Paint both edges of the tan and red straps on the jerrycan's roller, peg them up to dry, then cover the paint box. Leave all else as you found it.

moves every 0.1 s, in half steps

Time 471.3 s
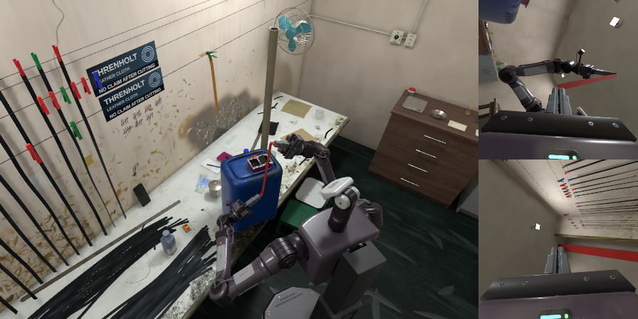C543 R544716499420452464456588481002e633816519 L532797493577447535452415478002e490820384

hold
hold
hold
hold
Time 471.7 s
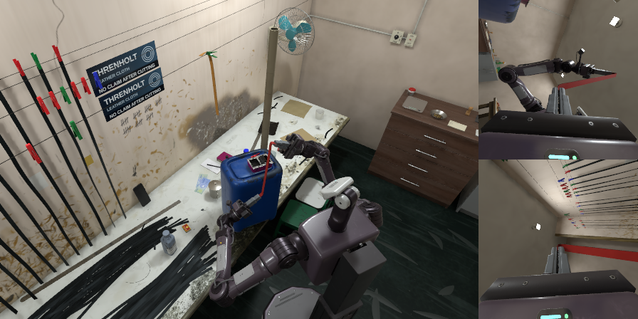C543 R544716499420452464456588481002e633816519 L532797494578448535452415478002e490820384

hold
R504500499
hold
R505500497
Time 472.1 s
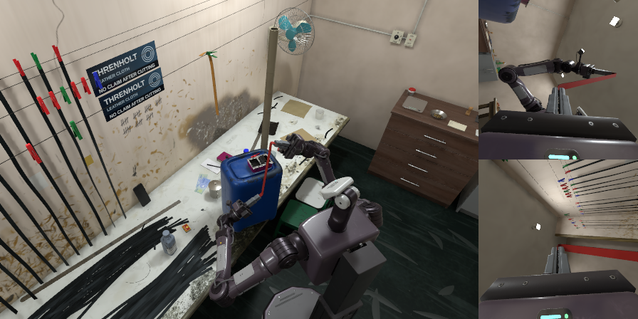C543 R544716499420452464456588481002e633816519 L532797494578448535452415478002e490820384

hold
hold
hold
R502498498 L502498498
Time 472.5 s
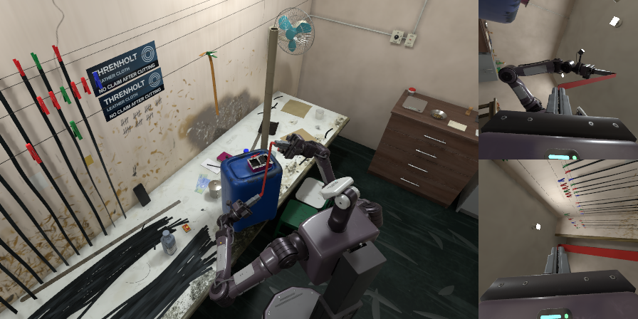C543 R544715499420452464456588481002e633816519 L532797494578448535452415478002e490820384

R502490498e500490500 L502492498e498486500
R502480498e500478498 L502480498e498474500
R505470497e500468498 L502470498e500466500
R505460497e498460500 L502462498e500460500
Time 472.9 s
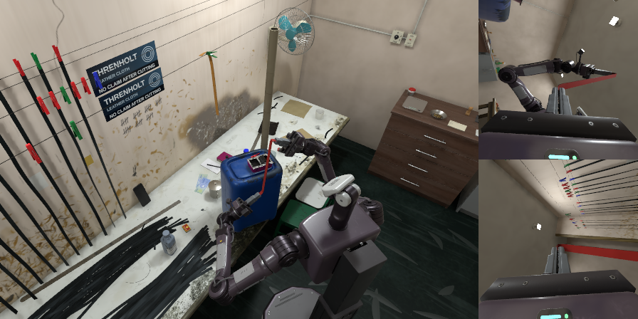C543 R544711499420452464456588481002e633811519 L532792494578448535452415478002e490816384

R502452498e498452502 L502452498e500458500
R502448498e495448503 L502448498e500456500
R504454499e498454502 L502456498e500456500
R504456499e500456500 L502458498e500458500
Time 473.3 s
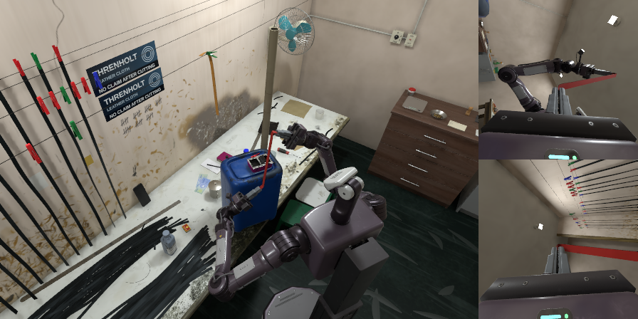C543 R544700499420452464456588481002e633801520 L532781494578448535452415478002e490806384

R502458498e500458500 L502458498e500458500
R502460498e498458500 L502460498e500458500
R502460498e498458500 L502460498e500458500
R502458498e500458500 L502460498e500458500
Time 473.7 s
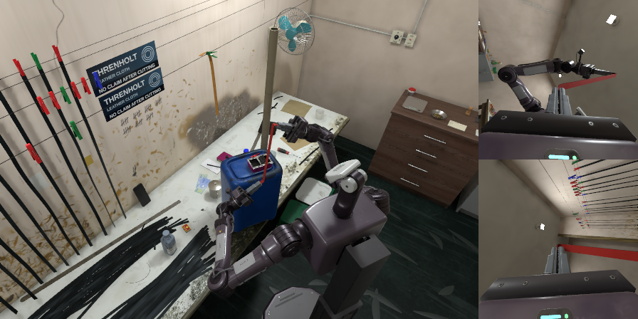C543 R544690499420452464456588481002e632791520 L532771494578448535452415478002e490796384

R504458499e500458500 L502460498e500458500
R504460499e500460500 L502462498e500458500
R505458497e498458500 L502460498e500458500
R503458496e498458500 L502458498e500458500
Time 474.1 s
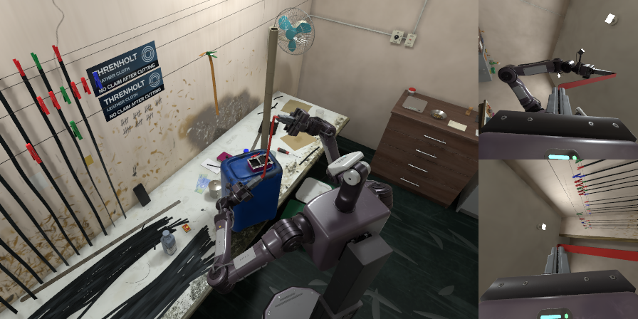C543 R544681499420452464456588481002e633782520 L532762494578448535452415478002e490787384

R502458498e500458500 L502460498e500458500
R502460498e500460500 L502462498e500458500
R504462499e500460500 L502462498e500458500
R504464499e500462498 L502464498e500458500
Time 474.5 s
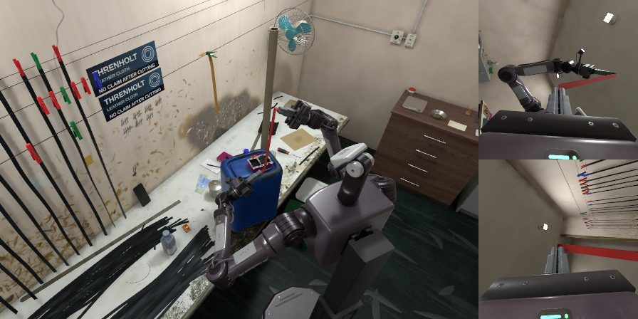C543 R544672499420452464456588481002e633772520 L532753494578448535452415478002e490777384

R504470499e503468496 L504470499e500458502
R503480496e503478496 L504480499e500470502
R503490496 L502492498
hold
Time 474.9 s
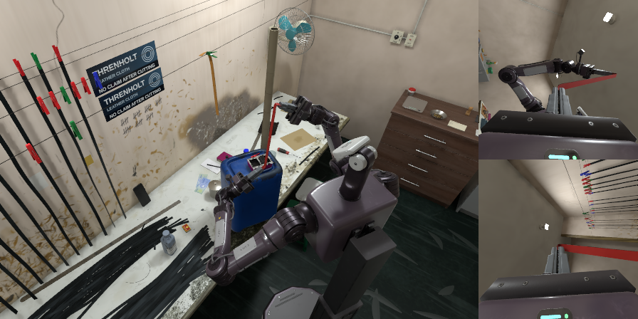C543 R544667499420452464456588481002e633767519 L532748494578448535452415478002e490771384

hold
hold
hold
L503500496 B501500499
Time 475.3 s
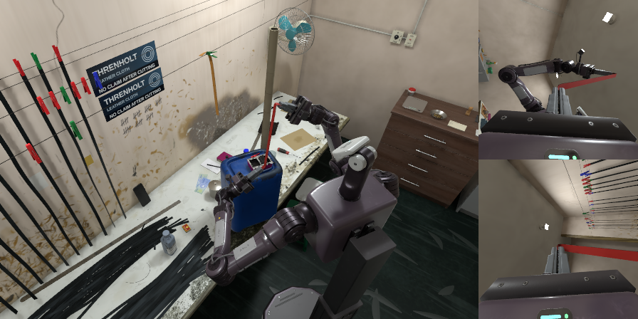C543 R544667499420452464456588481002e633767519 L532748494578448535452415478002e490771384

R504500499 B506500497
B514501494
B522502490
B529503486
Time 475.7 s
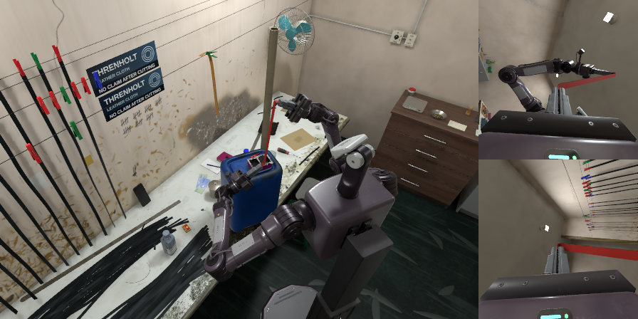C543 R544667504419452465456588482002e633767524 L531748499578448534452415479002e487771391

B535503483
B540503481
B544503480
B547504478
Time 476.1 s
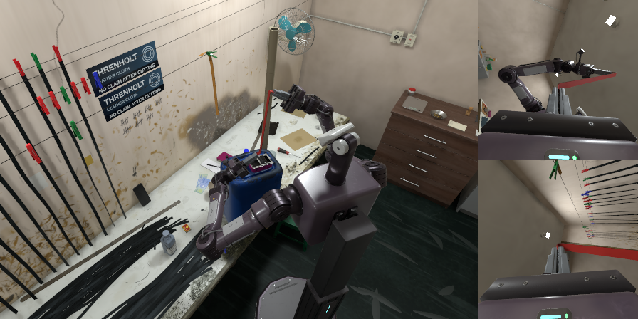C543 R540667524417452470455588484002e630767537 L527748519580448529451415482002e477771414

B548504477
B548504477
B546503479
B543503480
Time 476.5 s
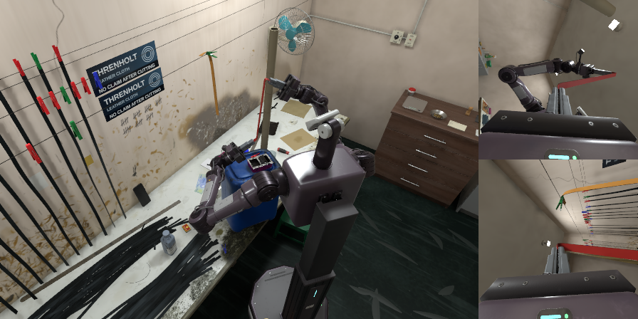C543 R537667548416452476454588487002e629767555 L525748544582448524450415485002e467771441

B539503481
B533503484
B527502487
B520502490
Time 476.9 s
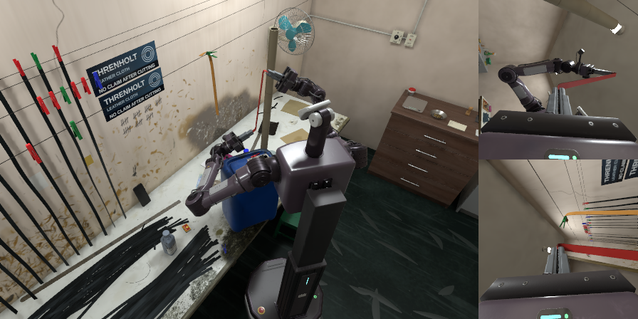C543 R537667565414452480453588489002e628767567 L524748562583448519449415488002e462771462

B513501494
hold
hold
hold
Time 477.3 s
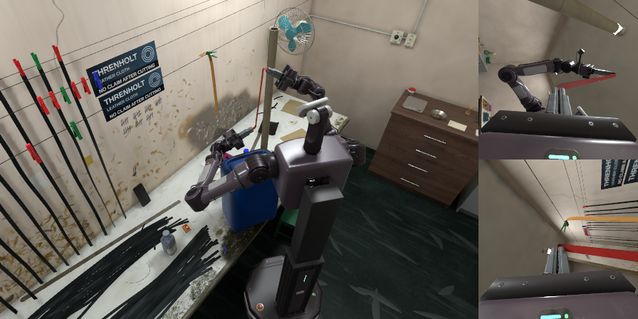C543 R537667568414452481453588490002e628767570 L524748565583448518449415488002e461771466

hold
hold
hold
hold
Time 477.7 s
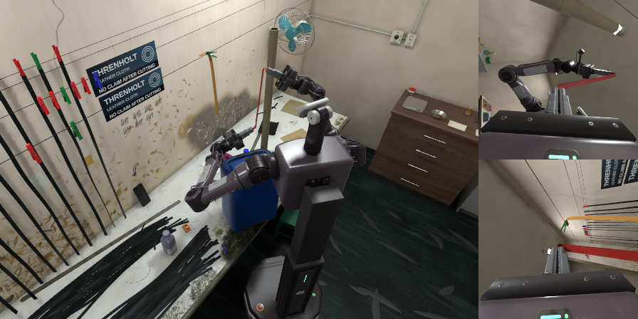C543 R537667568414452481453588490002e629767569 L524748565583448519449415489002e461771466

hold
hold
hold
hold
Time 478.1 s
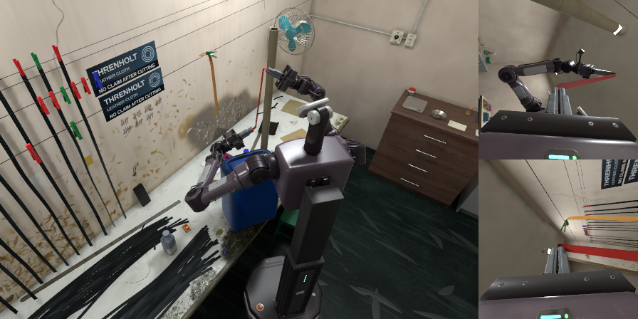C543 R537667568414452481453588490002e628767570 L524748565583448519449415488002e461771466

R502502498
hold
L502500498500500500536
hold
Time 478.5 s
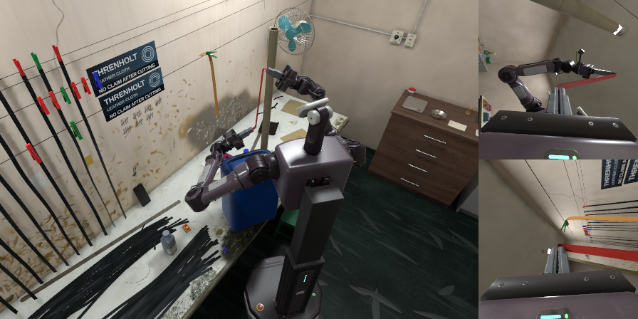C543 R537667568414452481453588490002e629767569 L524748565583448519449415488002e461771467

L502502498
hold
hold
hold
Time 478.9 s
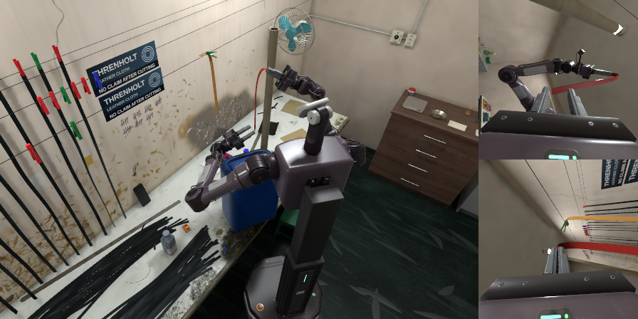C543 R537667568414452481453588490002e628767569 L524748565583448519449415489038e461771467

hold
hold
hold
hold
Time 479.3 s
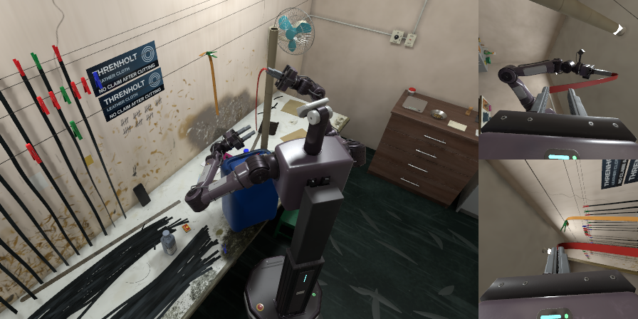C543 R537667568414452481453588490002e628767569 L524748565583448519449415489038e461771467

hold
hold
hold
hold
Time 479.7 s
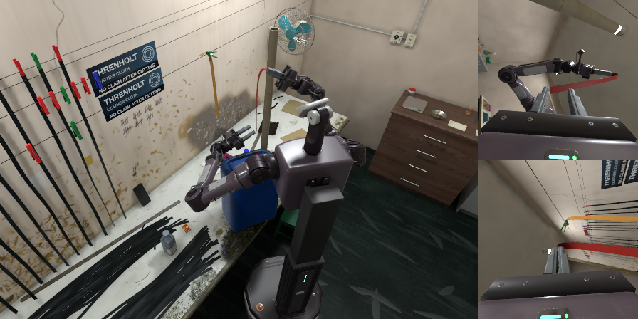C543 R537667568414452481453588490002e628767569 L524748565583448519449415489038e461771467

hold
hold
hold
hold
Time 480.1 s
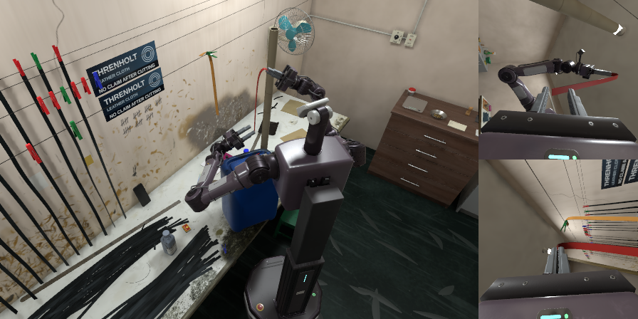C543 R537667568414452481453588490002e628767569 L524748565583448519449415489038e461771467

hold
hold
hold
hold
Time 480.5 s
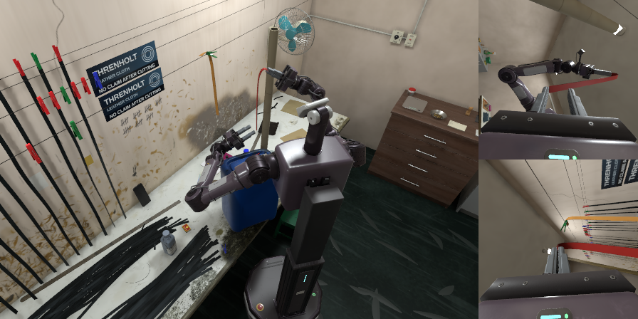C543 R537667568414452481453588490002e628767569 L524748565583448519449415489038e461771467

hold
hold
hold
hold
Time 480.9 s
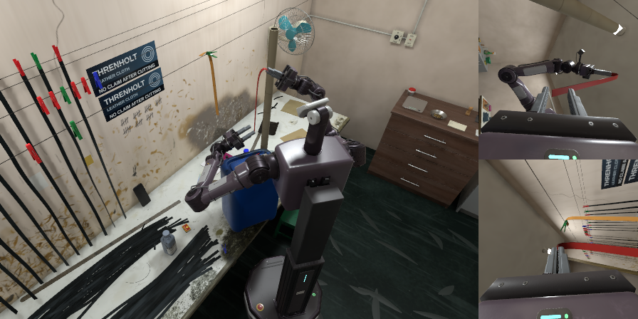C543 R537667568414452481453588490002e628767569 L524748565583448519449415489038e461771467

hold
hold
hold
hold
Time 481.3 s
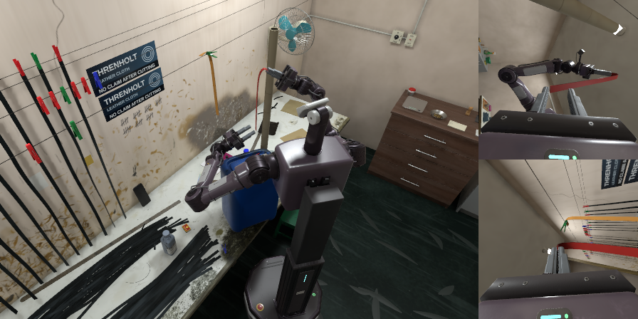C543 R537667568414452481453588490002e628767569 L524748565583448519449415489038e461771467

hold
hold
hold
hold
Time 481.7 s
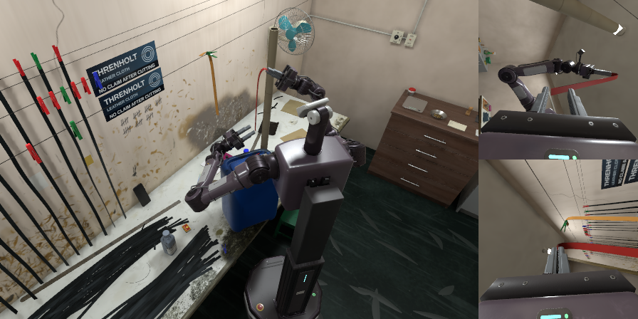C543 R537667568414452481453588490002e628767569 L524748565583448519449415489038e461771467

hold
hold
hold
L479528491
